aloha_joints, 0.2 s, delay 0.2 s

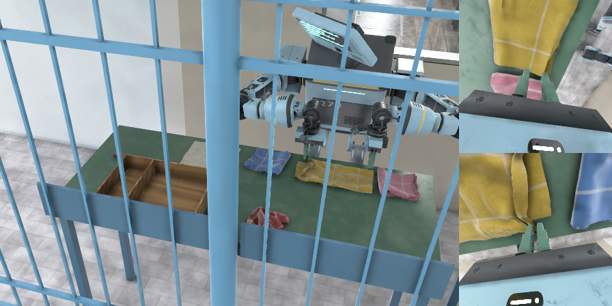R joints 113 32 -80 122 86 -98 89, 410 -100 27, 1 0 -100, 0 -100 0, 8. L joints 122 41 -84 125 86 -94 -6, 434 146 61, 13 0 -99, -99 0 -13, 24. Torso joints 340. Base. Camera 2039 36 1170, -79 -23 -58, -28 96 0
[2.127, 0.713, -1.459, 2.182, 1.504, -1.649, -0.105, 0.22, 1.979, 0.560, -1.405, 2.122, 1.504, -1.710, 1.546, 0.08, 0.340, 0.000, 0.000, 0.000]

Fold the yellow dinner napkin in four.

[2.128, 0.712, -1.459, 2.182, 1.504, -1.649, -0.105, 0.22, 1.978, 0.573, -1.395, 2.125, 1.511, -1.704, 1.538, 0.00, 0.340, 0.000, 0.000, 0.000]
